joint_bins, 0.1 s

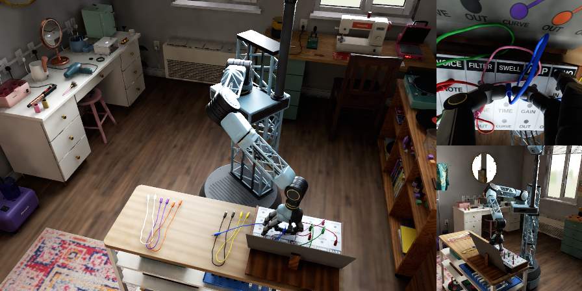R joints -38 77 52 84 105 -58 -17, 344 704 68, 8 -1 -100, 65 -75 6, 5, tips 0 -16 157, 30 94 176, 0 13 159, -30 94 176. Torso joints 612. Base. Camera 1189 1318 1410, -46 -62 -63, -80 60 0

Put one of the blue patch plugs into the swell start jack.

128 129 128 127 128 128 128 0 128 128 128 128 128 128 128 128 128 128 128 128 128 128 128 128
